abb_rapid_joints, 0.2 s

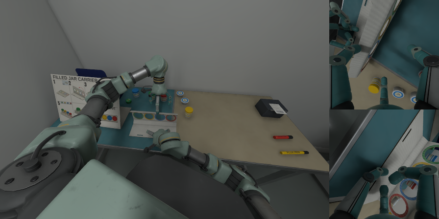R joints 43 -3 -79 107 49 -98 89, 373 223 11, 38 52 -77, 70 38 61, 11, tips 0 4 144, 16 10 108, -16 9 109. L joints 72 40 -62 81 139 -141 -6, 517 279 112, -21 -8 -98, 15 98 -11, 115, tips 0 66 147, 57 -33 147, -57 -32 146. Torso joints 347. Base. Head 26 46. Camera 95 35 583, 62 31 -72, 44 -90 0
T_ROB_R: MoveAbsJ [42.7,-3.5,-79.3,107.0,48.7,-98.0,89.4], vmax, fine, tool0;
T_ROB_R: g_MoveTo 11.5;
T_ROB_R: Set_thumb [0.0,3.7,144.1];
T_ROB_R: Set_index [16.1,9.8,108.1];
T_ROB_R: Set_middle [-16.3,9.2,108.5];
T_ROB_L: MoveAbsJ [71.5,40.3,-62.1,81.1,139.3,-140.9,-6.3], vmax, fine, tool0;
T_ROB_L: g_MoveTo 115.0;
T_ROB_L: Set_thumb [0.0,65.6,146.9];
T_ROB_L: Set_index [56.7,-32.7,146.7];
T_ROB_L: Set_middle [-56.9,-32.4,146.4];
Set_torso [346.8];
Set_base [0.0,0.0,0.0];
Set_head [26.0,45.9];

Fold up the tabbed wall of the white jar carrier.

T_ROB_R: MoveAbsJ [42.3,-3.3,-80.0,105.0,48.4,-96.4,88.5], vmax, fine, tool0;
T_ROB_R: g_MoveTo 33.7;
T_ROB_R: Set_thumb [0.0,-36.9,156.8];
T_ROB_R: Set_index [16.1,9.9,108.0];
T_ROB_R: Set_middle [-16.4,9.2,108.5];
T_ROB_L: MoveAbsJ [71.8,40.7,-63.6,81.2,137.2,-138.3,-8.4], vmax, fine, tool0;
T_ROB_L: g_MoveTo 111.4;
T_ROB_L: Set_thumb [0.0,65.5,146.5];
T_ROB_L: Set_index [53.1,-28.0,147.6];
T_ROB_L: Set_middle [-57.1,-32.5,146.2];
Set_base [0.0,-0.1,0.0];
